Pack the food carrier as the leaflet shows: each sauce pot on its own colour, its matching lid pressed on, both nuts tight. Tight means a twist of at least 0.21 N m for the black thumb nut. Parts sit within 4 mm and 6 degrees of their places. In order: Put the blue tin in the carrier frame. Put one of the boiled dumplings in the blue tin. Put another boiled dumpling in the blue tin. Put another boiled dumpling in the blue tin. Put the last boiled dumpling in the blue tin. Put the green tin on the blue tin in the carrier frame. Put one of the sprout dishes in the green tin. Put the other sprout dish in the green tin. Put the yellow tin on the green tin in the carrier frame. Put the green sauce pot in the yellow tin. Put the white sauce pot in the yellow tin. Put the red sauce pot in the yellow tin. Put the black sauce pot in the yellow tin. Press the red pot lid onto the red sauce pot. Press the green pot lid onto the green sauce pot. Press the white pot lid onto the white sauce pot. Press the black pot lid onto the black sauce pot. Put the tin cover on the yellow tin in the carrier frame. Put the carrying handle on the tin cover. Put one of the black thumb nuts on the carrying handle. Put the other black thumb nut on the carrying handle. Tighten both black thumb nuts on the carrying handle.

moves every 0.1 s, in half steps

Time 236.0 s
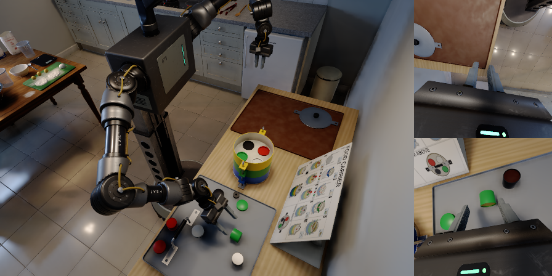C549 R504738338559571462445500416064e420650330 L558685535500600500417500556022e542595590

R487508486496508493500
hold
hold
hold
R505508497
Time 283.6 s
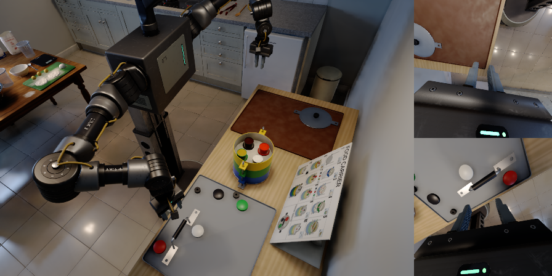C549 R450715345500600500424500435055e395623329 L557685535500600500417500556022e542595590

R440580436498490501500e442540514
R440582441498492501500e454530514
R444580442498492499500e467520511
R452572450498492499500e481516507
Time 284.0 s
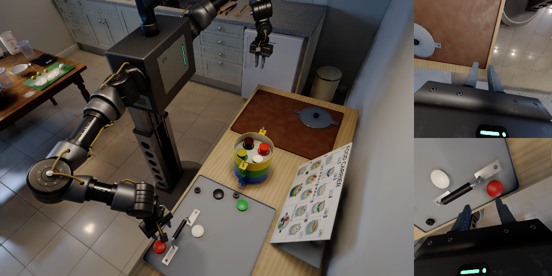C549 R436733331499600501428500430055e386630331 L558685535500600500417500556022e542595590

R465560463
R480544477
R493528489501498498500
R499514498
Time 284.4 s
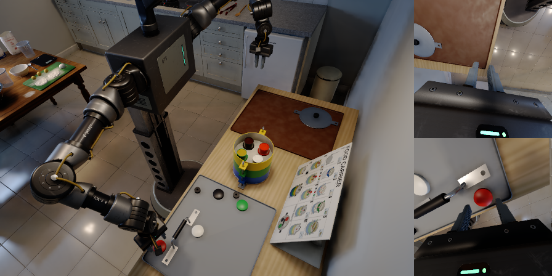C549 R431742326500600500430500428055e386631331 L558685535500600500417500556022e542595590

R499506502
hold
hold
hold
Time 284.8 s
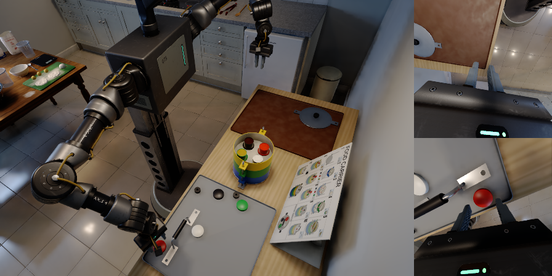C549 R431743326500600500431500428055e386632331 L558685535500600500417500556022e542595590

R502512501500500500508
R502524501
R500540500
R498546499
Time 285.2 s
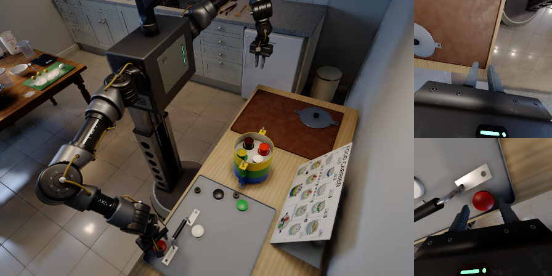C549 R431749326500600500431500428063e389633330 L558685535500600500417500556022e542595590

R498538499
R500524500
hold
hold
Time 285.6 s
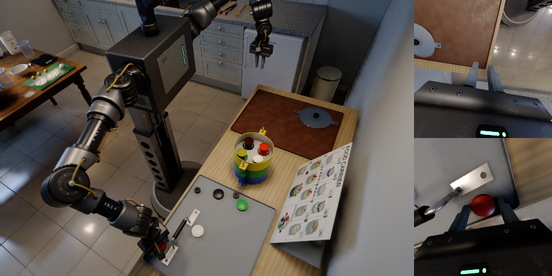C549 R431753326500600500431500428063e393635329 L558685535500600500417500556022e542595590

hold
R500500500
hold
R500500500500500500460
R500500500500500500460
R500500500500500500460
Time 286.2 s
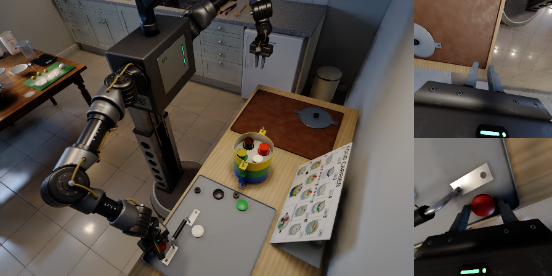C549 R431753326500600500431500428053e393635329 L558685535500600500417500556022e542595590

R500500500500500500460
R500500500500500500490
R500500500500500500490
R500494500500500500490
R499482502
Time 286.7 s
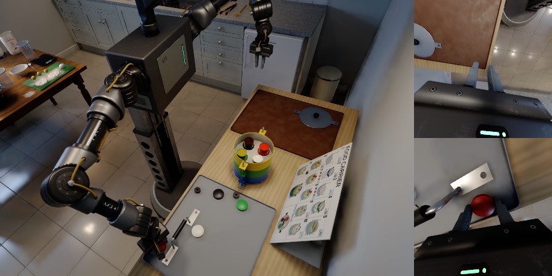C549 R431753326500600500431500428050e393635329 L558685535500600500417500556022e542595590

R505462512
R512444529500496500500
R528438552500492500500
R541446579499488502500
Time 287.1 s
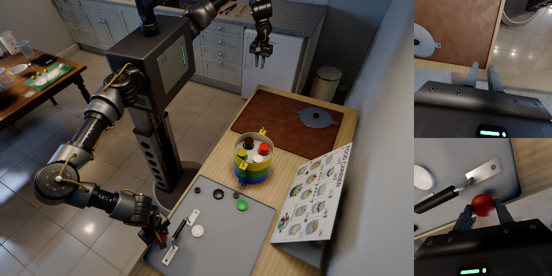C549 R435742333501600500433500426050e388632330 L557685535500600500417500556022e542595590

R551456596499486502500
R554462601499484502500
R555462602502484501500
R559462599502484501500
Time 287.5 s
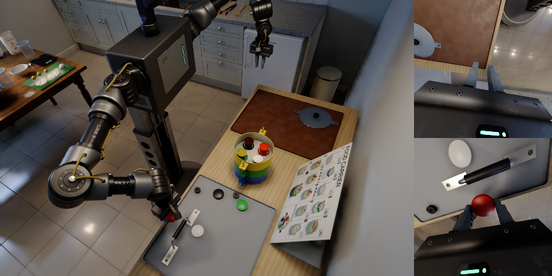C549 R444735350500600499440500420050e398632328 L558685535500600500417500556022e542595590

R561462597502484501500
R566462595500482500500
R571462592500482500500
R574460589500484500500
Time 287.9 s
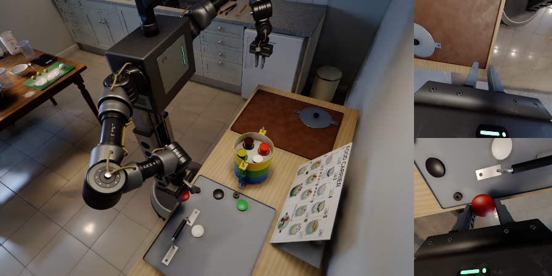C549 R457728369500600500450500413050e422632327 L557685535500600500417500556022e542595590

R575460585502484501500e646476528
R580460582502482501500e647464539
R581460578500482500500e645450553
R586460575500484500500e634448562
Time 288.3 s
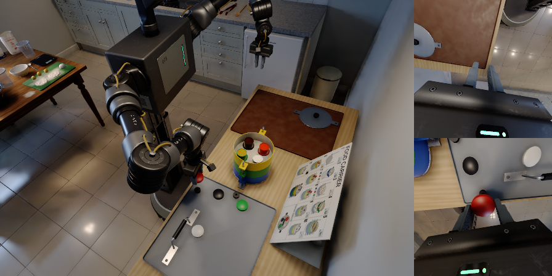C549 R475719387500600500462500408050e451626335 L558685535500600500417500556022e542596590

R590458570500484500500e614450565
R593460567502482501500
R595458561500482500500
R598460558500484500500
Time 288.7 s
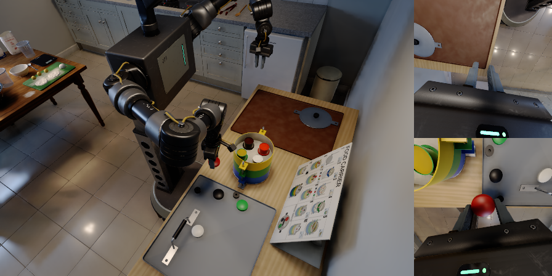C549 R491711399500600500472500404050e471617348 L558685535500600500417500556022e542595590

R598460556500484500500
R601460555501484498500e559462563
R600462548501484498500e554446572
R601464540500484500500e547446572
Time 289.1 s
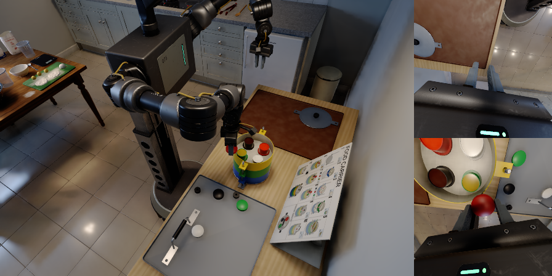C549 R513703410500600500484500401050e484609361 L558685535500600500417500556022e542595590

R604466535500484500500
R607470532501484498500
R610480528501484498500
R612490525501484498500
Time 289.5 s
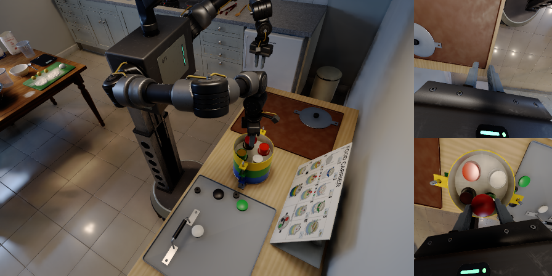C549 R535698417499600500495500400050e493604376 L558685535500600500417500556022e542595590

R598500521501486498500
R577508514499490498500
R548514508
R522516502500498500500
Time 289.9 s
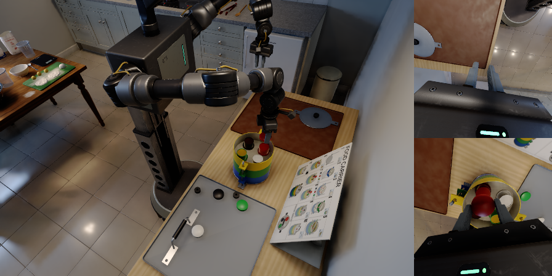C549 R549699420500600500501500400050e500606389 L558685535500600500417500556022e542595590

R505514497
hold
hold
hold
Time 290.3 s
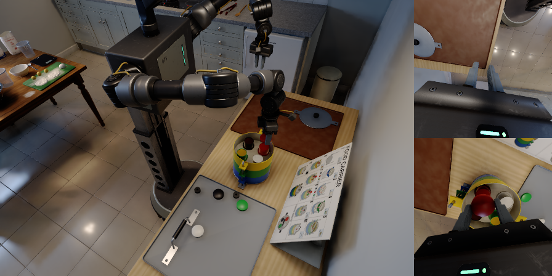C549 R549701419500600500501500400050e500608389 L558685535500600500417500556022e542595590

hold
hold
R500508500
R500520500
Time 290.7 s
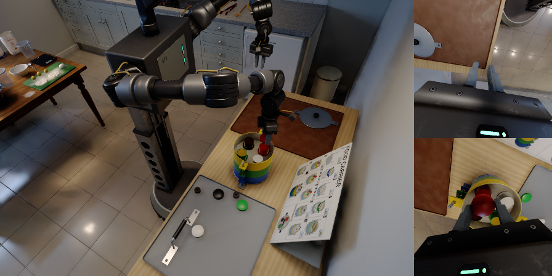C549 R549701419500600500501500400050e500608389 L558685535500600500417500556022e542595590

R500540500
R500554500
R500556500
R501546498
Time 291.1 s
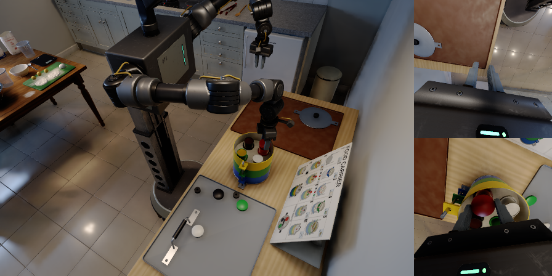C549 R549711420499600500501500400050e502615390 L558685535500600500417500556022e542595590

R501536498
R498530499
R498524499
R498520499
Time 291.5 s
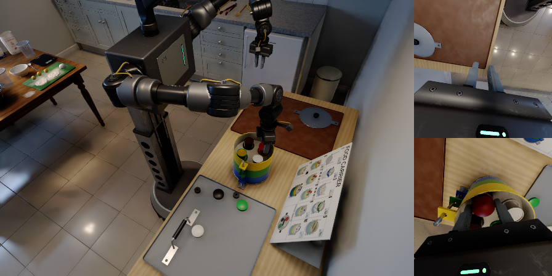C549 R549716419500600500501500400050e502619390 L557685535500600500417500556022e542595590

R500516500
hold
hold
R500508500500500500510
R500502500500500500509
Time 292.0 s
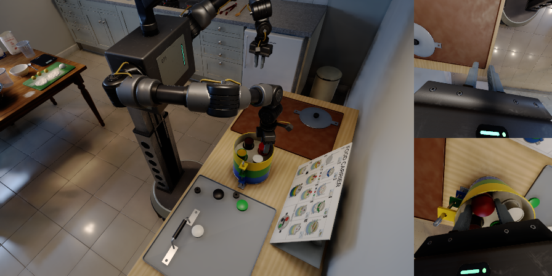C549 R549716419500600500501500400050e502619390 L557685535500600500417500556022e542596590

R500500500
R500494500
R498484499
R496472499
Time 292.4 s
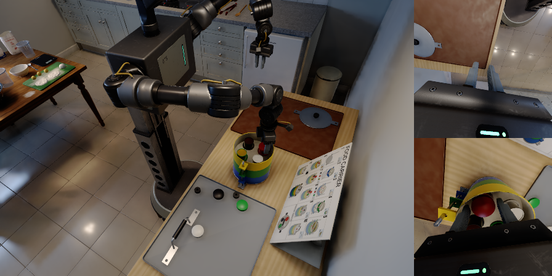C549 R549716419500600500501500400059e502618390 L558685535500600500417500556022e542595590

R493452489500502500500
R488440478500506500500e484448477
R475446451500514500500e474456453
R459466427499520502500e461468428
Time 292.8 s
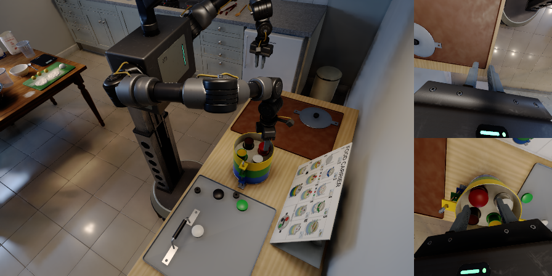C549 R547706417501600500499500400059e499610385 L558685535500600500417500556022e542595590

R446486407499526502500
R443496398500528500500
R441502395500530500500
R443504398500530500500
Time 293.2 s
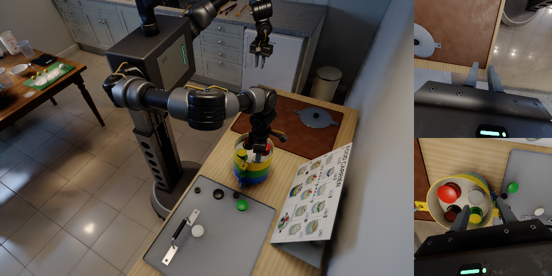C549 R536703396501600500478500402059e488608367 L558685535500600500417500556022e542595590

R443514402500528500500
R446532407500526500500
R453558419501524502500
R462580432501520502500e468550461
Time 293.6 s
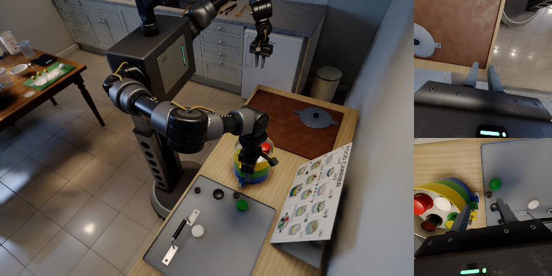C549 R526707379501600500462500407059e476613352 L558685535500600500417500556022e542595590

R470596445500516500500e480556475
R479602458498512499500
R483602472498508499500
R491594483
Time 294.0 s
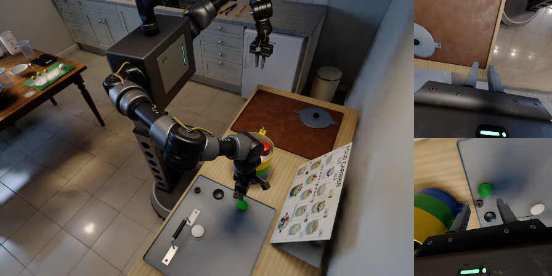C549 R520729368499600500452500412059e474625349 L558685535500600500417500556022e542595590

R494578492501502498500
R499560498
R500540500
R500524500
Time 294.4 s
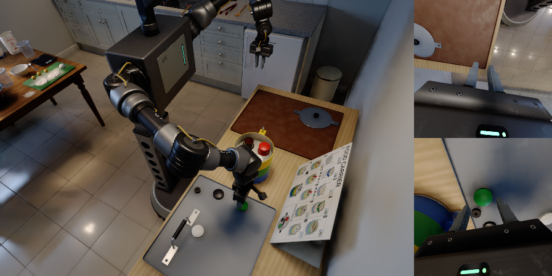C549 R520742367500600500452500413059e474635350 L558685535500600500417500556022e542595590

R500510500
hold
hold
hold
R500510500500500500503
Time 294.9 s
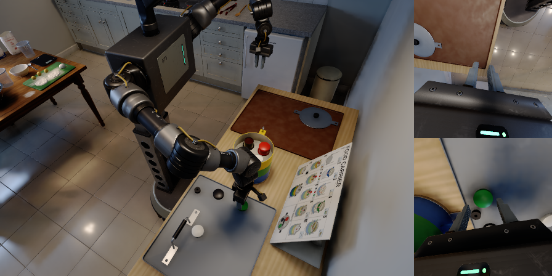C549 R520743367500600500452500413059e474636350 L558685535500600500417500556022e542595590

R500524500
R498540499
R500546500
R498540501
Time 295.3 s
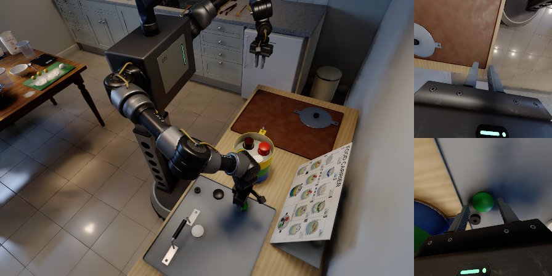C549 R519750367500600500452500413062e475640352 L558685535500600500417500556022e542595590

R500524500
R500510500
hold
hold
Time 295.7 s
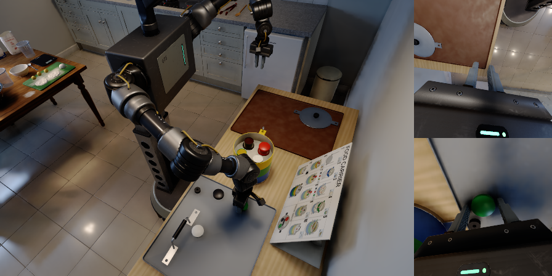C549 R519753367500600500452500412062e476643353 L558685535500600500417500556022e542595590

hold
R501500498500500500460
R501500498500500500460
R500500500500500500460
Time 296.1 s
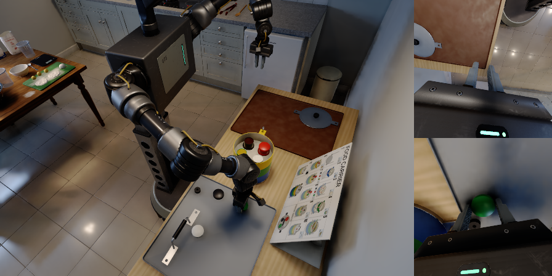C549 R520753367500600500452500412051e476643353 L558685535500600500417500556022e542595590

R498500499500500500460
R498500499500500500490
R500500500500500500490
R500498500500500500490
R500486500
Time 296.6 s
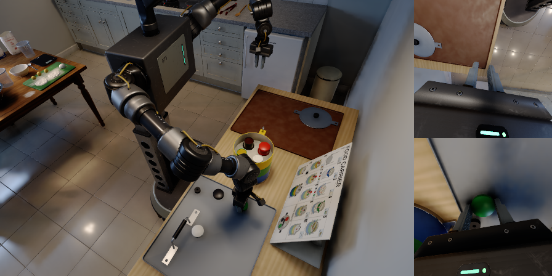C549 R519753367500600500452500412050e476643353 L558685535500600500417500556022e542595590

R500470500
R500444500
R499420502e492440483
R499396502e489420482
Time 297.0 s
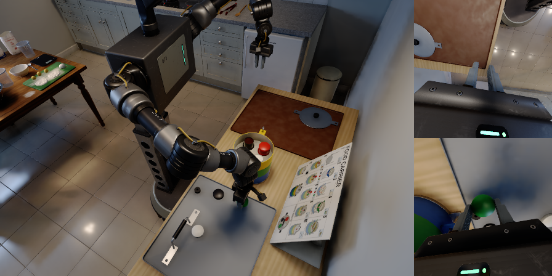C549 R519741367501600500452500412050e474636350 L558685535500600500417500556022e542595590

R501384504
R502380515499496502500
R501382525499492502500
R501384538499488502500
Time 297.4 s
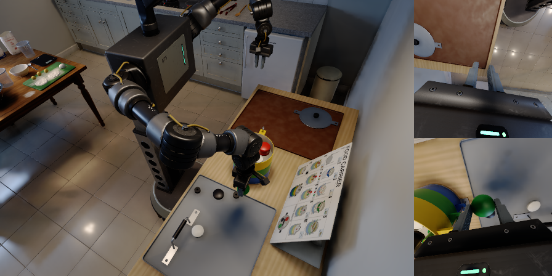C549 R520721370501600499454500411050e472620348 L558685535500600500417500556022e542595590

R502388549501484502500
R505404568501478502500
R506420585500472500500e525438536
R507450602500466500500
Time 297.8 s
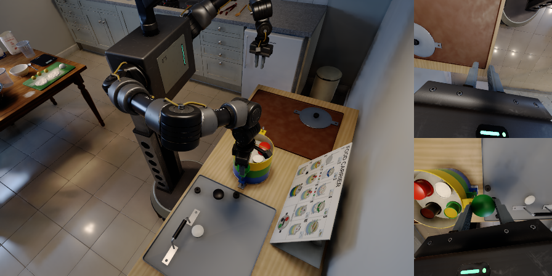C549 R521699385501600499469500405050e474606352 L558685535500600500417500556022e542595590

R508474613499462502500
R508492615501462502500
R508500609502464501500
R506506585502472501500
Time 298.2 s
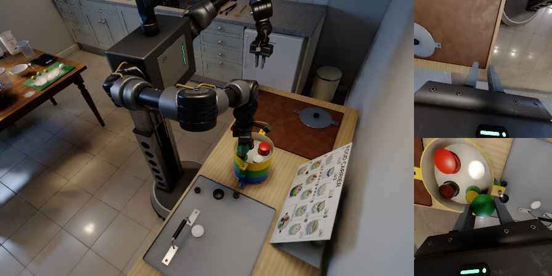C549 R522698407500600500494500400050e484603363 L558685535500600500417500556022e542595590

R503510561500480500500
R501514534500488500500
R500514513
R499510502
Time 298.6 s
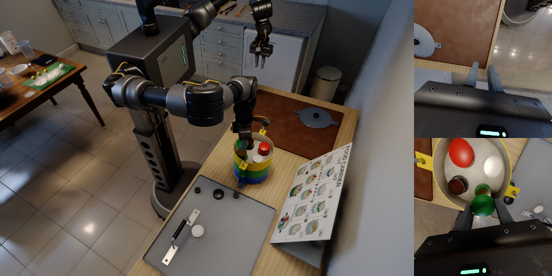C549 R523700413500600500502500400050e489605369 L558685535500600500417500556022e542595590

R501504498
hold
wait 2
R500510500
R500522500
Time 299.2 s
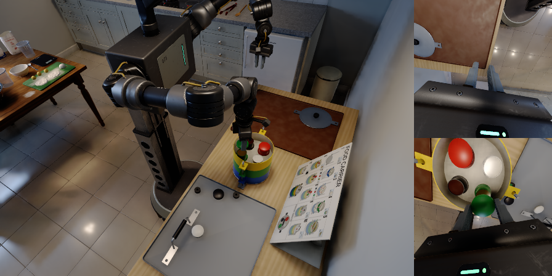C549 R523701413500600500502500400050e489606369 L558685535500600500417500556022e542595590

R500540500
R501552498501500498500e508530502
R498554499
R500546500
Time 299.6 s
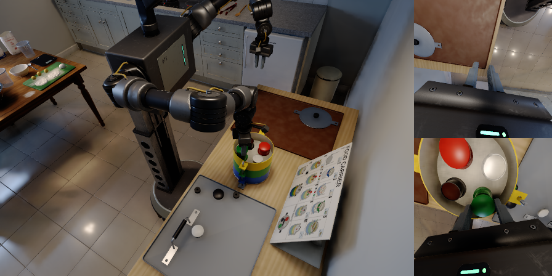C549 R523710412500600500501500400050e491612370 L558685535500600500417500556022e542596590

R499536502
R500530500
R498524499
R500518500
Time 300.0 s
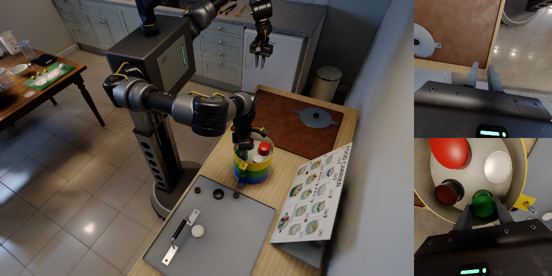C549 R523716413500600500502500400050e492616370 L557685535500600500417500556022e542595590

hold
hold
hold
R499508498499500502510
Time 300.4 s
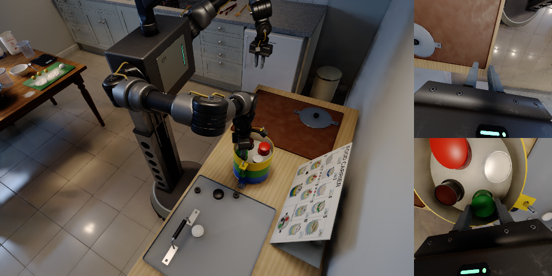C549 R523716413501600500501500400050e492616370 L557685535500600500417500556022e542596590

R499502498
R499500498
R500498500
R500486500
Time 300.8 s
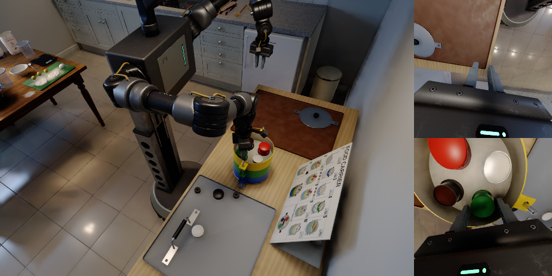C549 R523716413500600500502500400060e492616370 L558685535500600500417500556022e542596590

R498472499
R497450497
R493434494500502500500
R482432476502506501500
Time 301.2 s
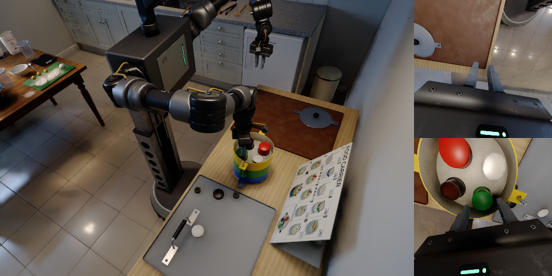C549 R522707412500600499501499400060e490610369 L558685535500600500417500556022e542595590

R466444452502510501500
R455474439500512500500
R451500433500512500500e450496444
R446530428499514502500e449514441
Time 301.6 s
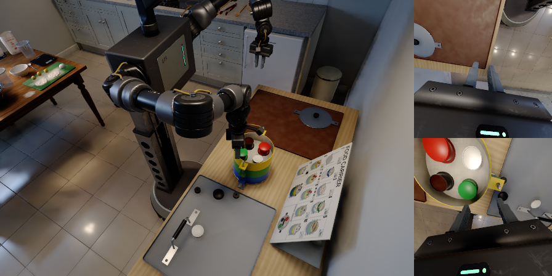C549 R514701402500600500494500400060e481605359 L557685535500600500417500556022e542595590

R445544423500516500500e445526440
R442554420500518500500
R441554418500518500500
R438554415500518500500
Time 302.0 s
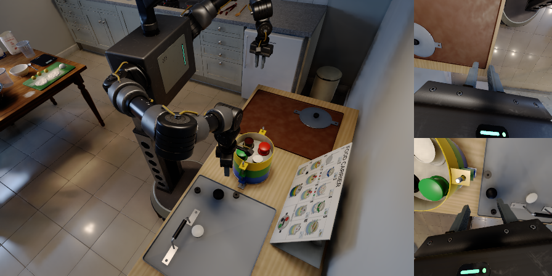C549 R505709388500600500484500401060e468611346 L558685535500600500417500556022e542595590

R437554417500516500500
R440552420500516500500
R440554420500518500500
R441554418500518500500
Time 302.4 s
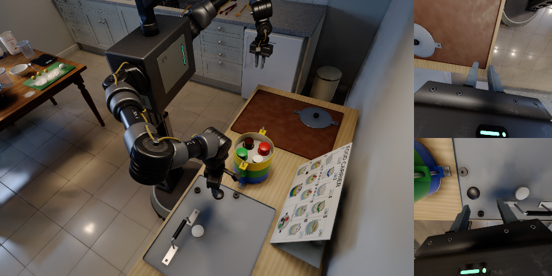C549 R491721370500600500471500404060e452620336 L558685535500600500417500556022e542595590

R439554415500518500500e409546463
R438554415500516500500
R439554417498518499500
R442552422498516499500
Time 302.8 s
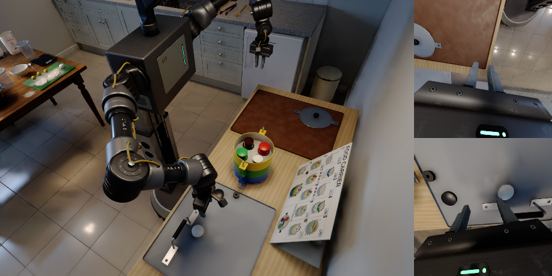C549 R481731355500600501461501408060e435628329 L558685535500600500417500556022e542595590

R446550428500516500500e433532488
R459542442500512500500e448530493
R472536460498508499500e468524497
R487526481498504499500e485518500
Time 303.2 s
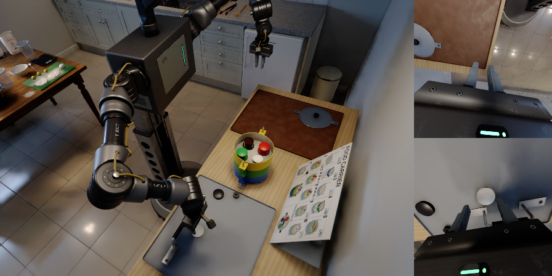C549 R471740342500600500452500412060e425633328 L558685535500600500417500556022e542596590

R496518493e496514501
R501508498e502504501
R500504500
hold
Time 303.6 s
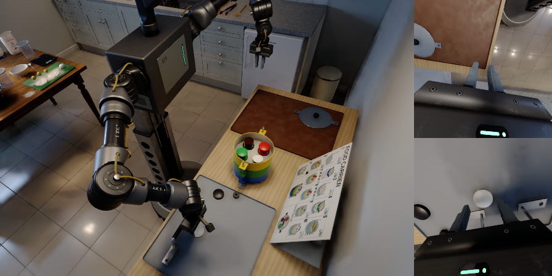C549 R470743340500600500451500413060e424635328 L558685535500600500417500556022e542595590

hold
R500512500500500500503
R500524500
R500540500
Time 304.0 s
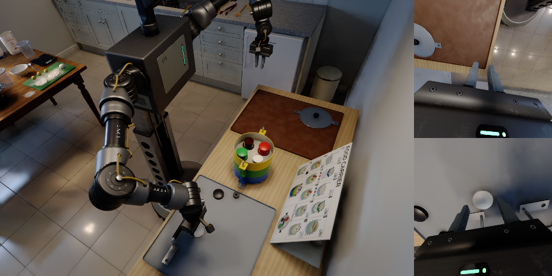C549 R470746340500600500451500413063e425636328 L558685535500600500417500556022e542595590

R502546501
R500538500
R500524500
R500510500
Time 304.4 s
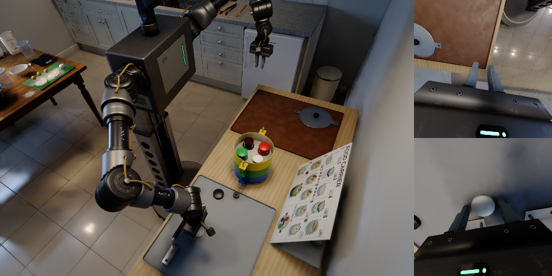C549 R470753340500600500451500413063e427640329 L558685535500600500417500556022e542595590

hold
hold
R500500500500500500460
R500500500500500500460
R500500500500500500460
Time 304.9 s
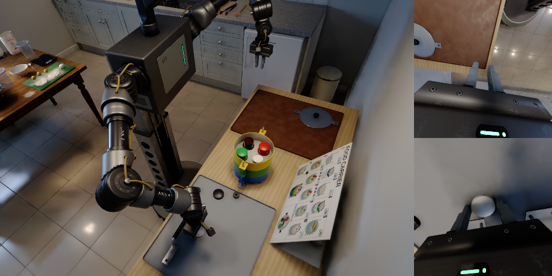C549 R470753340500600500451500413051e428641329 L558685535500600500417500556022e542595590

R499500502500500500460
R500498500500500500490
R500488500500500500490
R500472500500500500490
